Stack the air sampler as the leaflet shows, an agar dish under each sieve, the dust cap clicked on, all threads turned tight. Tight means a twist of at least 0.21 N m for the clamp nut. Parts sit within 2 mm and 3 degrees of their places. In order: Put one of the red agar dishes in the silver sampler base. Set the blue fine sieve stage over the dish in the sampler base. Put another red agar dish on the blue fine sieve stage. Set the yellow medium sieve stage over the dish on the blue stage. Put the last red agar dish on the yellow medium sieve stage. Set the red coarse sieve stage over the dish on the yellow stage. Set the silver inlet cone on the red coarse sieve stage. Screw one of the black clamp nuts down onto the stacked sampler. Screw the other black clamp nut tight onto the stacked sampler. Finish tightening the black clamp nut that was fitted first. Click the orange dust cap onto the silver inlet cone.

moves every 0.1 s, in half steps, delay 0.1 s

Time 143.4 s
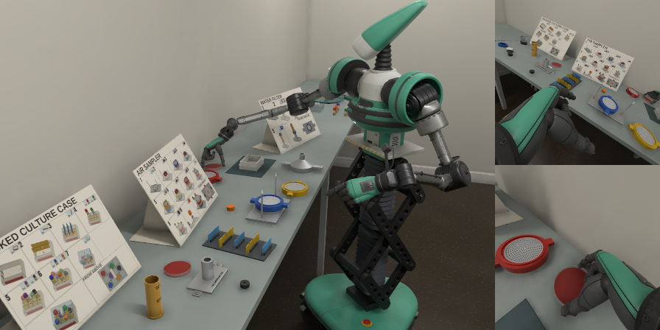C521 R458696766504591458400500492058t515495625i515593625m506544572r490540563l479539557e560628793 L579655599466557575591500541068t515509624i515397624m506456574r490460566l479461560e680653623

Ri500490501m500500497r500500497
Rm500500497r500500497l500500498
Rm500500497r500500497l500500498
hold
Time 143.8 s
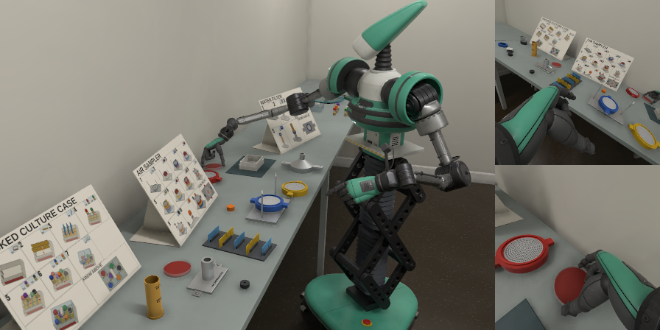C521 R458696766504591458400500492058t515496625i515593625m506544568r491540560l479539555e560628793 L579655599466557575591500541068t515509624i515397624m506456574r490460566l479461560e680653623

Rm500500497r499501497l500501498
hold
Rm500500497
Rm500501498r500501499l500501499
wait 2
Rm500501499r500501499l500501499
R501490497
R503464492500498500500
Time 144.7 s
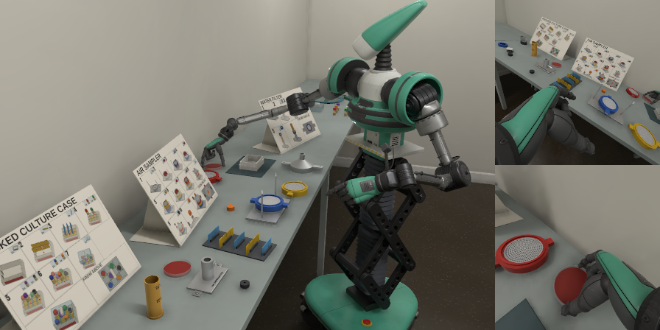C521 R458696766504591458400500492059t515496625i515593625m506545563r490542556l478541551e560628793 L579655599466557575591500541068t515509624i515397624m506456574r490460566l479461560e680653623

R509438482500496500500
R519426463500494500500
R529426444500492500500
R536436431500490500500e515462537
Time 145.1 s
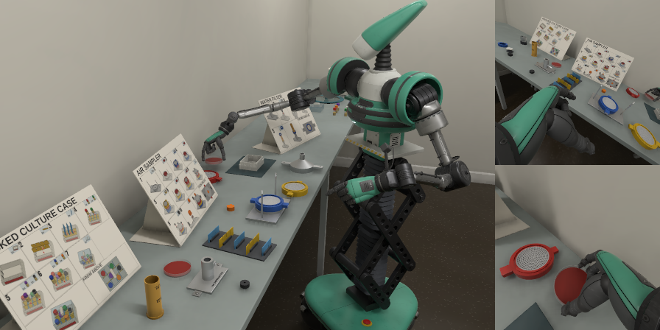C521 R460686762504591458401500489059t515496625i515593625m506545562r490542556l478542551e563624800 L579655599466557575591500541068t515509624i515397624m506456574r490460566l479461560e680653623

R542446424500488500500
R543454419499486498500
R544460416499486498500
R546466415499488498500
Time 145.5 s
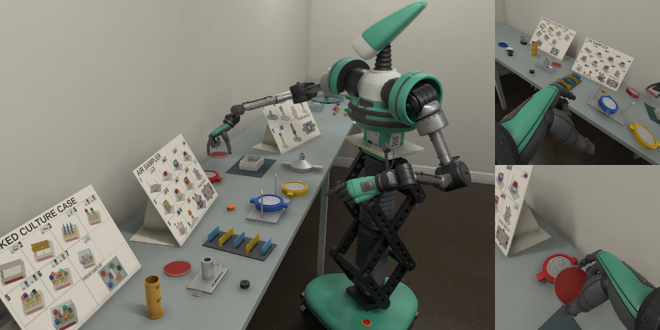C521 R468673747508591459402500481059t515496625i515593625m506545562r490542556l478542551e565617806 L579655599466557575591500541068t515509624i515397624m506456574r490460566l479461560e680653623

R546470415499486498500
R547474412499486498500
R546478411498486501500
R549482411500486500500
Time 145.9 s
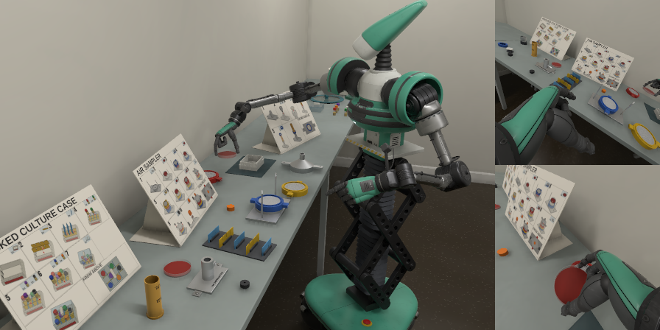C521 R478667728512591460404500472059t515496625i515593625m506545562r490542556l478542551e565617806 L579655599466557575591500541068t515509624i515397624m506456574r490460566l479461560e680653623

R549484411499486498500
R549486411499484498500
R548488410499484498500
R549492409500484500500
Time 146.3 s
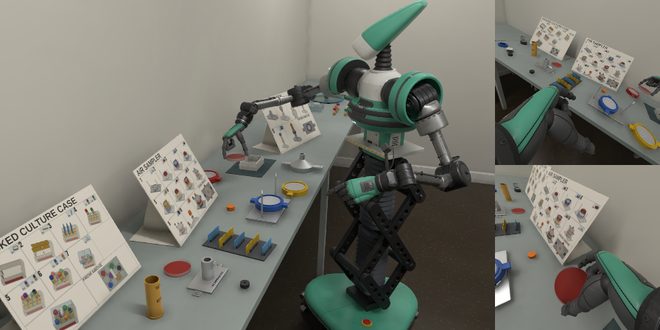C521 R489663709516591461408500462059t515496625i515593625m506545562r490542556l478542551e562621801 L579655599466557575591500541068t515509624i515397624m506456574r490460566l479461560e680653623

R548494410500486500500
R549496411500486500500e479522455
R549496411500484500500e479520450
R549500409499482498500
